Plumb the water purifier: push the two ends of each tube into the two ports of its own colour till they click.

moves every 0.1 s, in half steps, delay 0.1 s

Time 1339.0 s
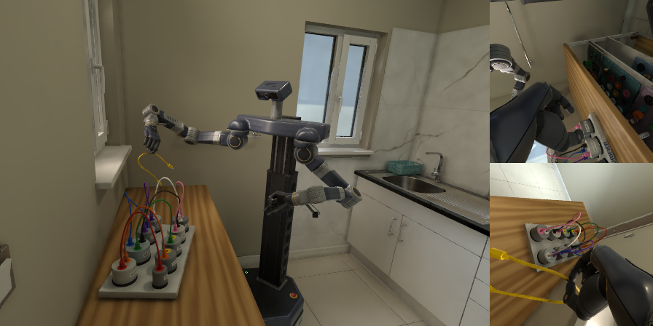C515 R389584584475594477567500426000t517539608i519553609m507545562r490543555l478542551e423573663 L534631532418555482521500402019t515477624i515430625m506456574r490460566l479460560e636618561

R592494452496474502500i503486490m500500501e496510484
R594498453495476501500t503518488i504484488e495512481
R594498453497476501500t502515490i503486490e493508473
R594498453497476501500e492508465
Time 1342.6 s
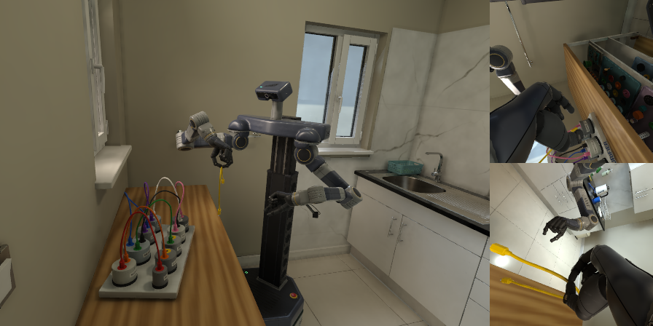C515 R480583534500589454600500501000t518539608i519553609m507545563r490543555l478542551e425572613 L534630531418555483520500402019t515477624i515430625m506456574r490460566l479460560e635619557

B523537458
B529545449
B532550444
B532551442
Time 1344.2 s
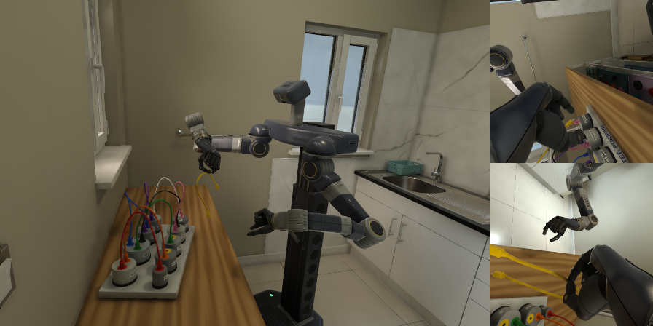C515 R467583510481589459591500458000t517539608i519553609m507545563r490543555l478542551e451572605 L515631485419555520476500403019t515477624i515430625m506456574r490460566l479460560e619619467

B512557445
B511553448
B510547454
B508538462
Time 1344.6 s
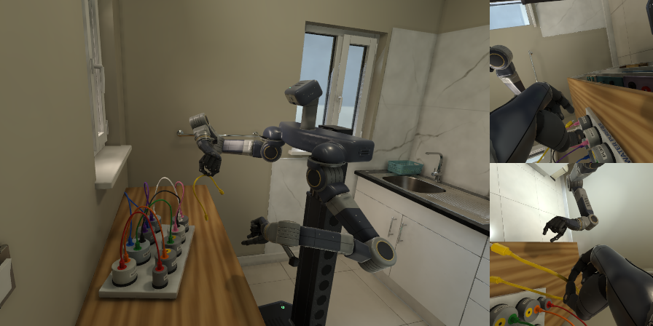C515 R467583502474589463583500444000t517539608i519553609m507545563r490543555l478542551e467572600 L510631470423554533460500408019t515477624i515430625m506456574r490460566l479460560e609619436

B505528473
B502515486
hold
hold
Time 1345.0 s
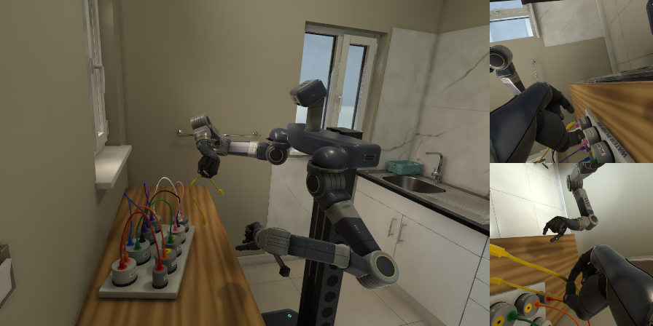C515 R466584498471589465577500437000t517539608i519553609m507545563r490543555l478542551e474572597 L506631462426554540453500412019t515477624i515430625m506456574r490460566l479460560e602619420

hold
hold
hold
hold
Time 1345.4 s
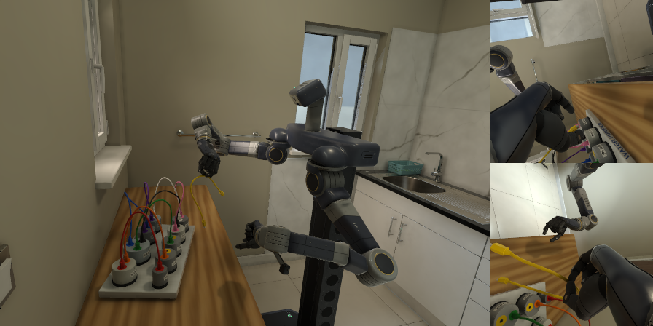C515 R466583500471589465578500437000t517539608i519553609m507545563r490543555l478542551e474572597 L506631464426555540453500412019t515477624i515430625m506456574r490460566l479460560e603619421

hold
hold
hold
hold
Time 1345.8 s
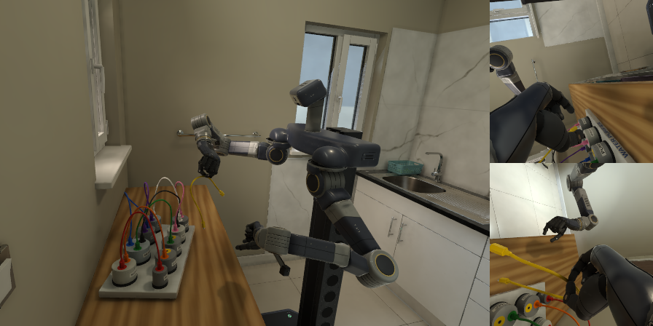C515 R466583499471589465578500437000t517539608i519553609m507545563r490543555l478542551e474572597 L507631463426554540453500412019t515477624i515430625m506456574r490460566l479460560e603619420

hold
hold
hold
hold
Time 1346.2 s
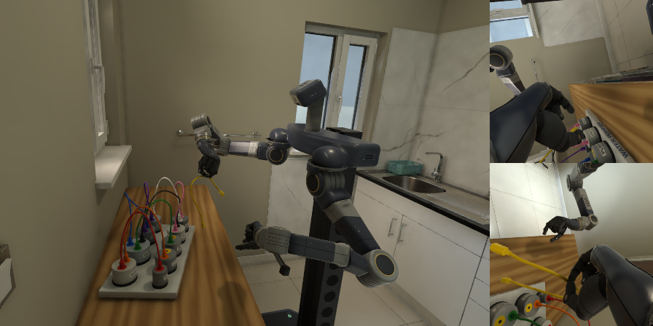C515 R466583499471589465578500437000t517539608i519553609m507545563r490543555l478542551e474572597 L507631463426555540453500412019t515477624i515430625m506456574r490460566l479460560e603619420

R505498496 L497494501501498498500t500504500i500496500
R506498490 L494490499502494497500
R507500481 L491488499503492495500i500497500
R511500474 L489484498504490493500
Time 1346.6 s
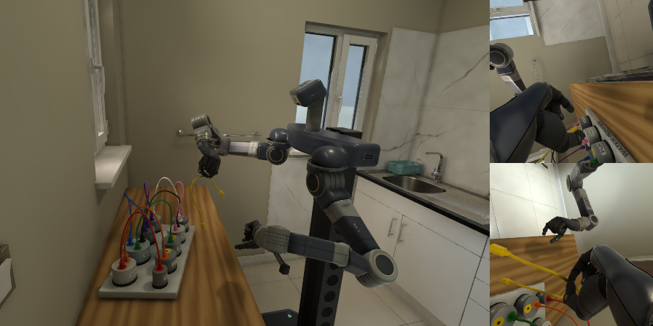C515 R467583497471589465577500437000t517539608i519553609m507545563r490543555l478542551e473571595 L505630463426556538455502411024t515480624i515426625m506456574r490460566l479460560e602618420

R513498466 L488482497504490493500
R514498460 L487480499505488491500
R517500450e492486461 L485478498505486491500
R519498444e491484451 L483476497505486491500
